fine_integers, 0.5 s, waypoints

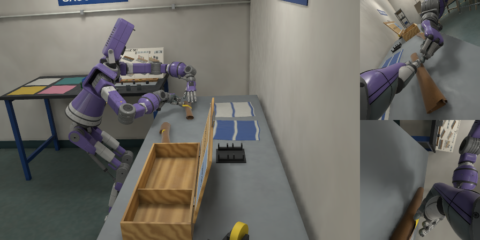R 564 -61 906, 86 12 -50, -13 99 0, 0, tips 7 53 120, 20 33 118, 6 47 63, -10 43 55. L 615 38 895, 0 -5 -100, -2 100 -5, 30, tips 55 -104 74, 27 -143 97, 5 -153 102, -18 -145 97. Base. Camera 600 -2163 1628, -3 93 -37, 100 1 -6
56390,-6065,90585,-1427,20905,787,0,704,5349,12039,1997,3313,11774,602,4650,6277,-987,4349,5547,61467,3757,89513,331,-31388,840,2951,5514,-10375,7436,2703,-14336,9666,451,-15316,10199,-1773,-14513,9747,0,0,0

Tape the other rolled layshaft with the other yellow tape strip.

56391,-6066,90596,-1430,20910,785,0,1805,7464,10999,2291,2084,10933,611,4439,6309,-986,4353,5543,61276,2375,88771,328,-31390,850,2949,5503,-10387,7414,2713,-14320,9627,448,-15308,10209,-1769,-14513,9748,13,-10,0
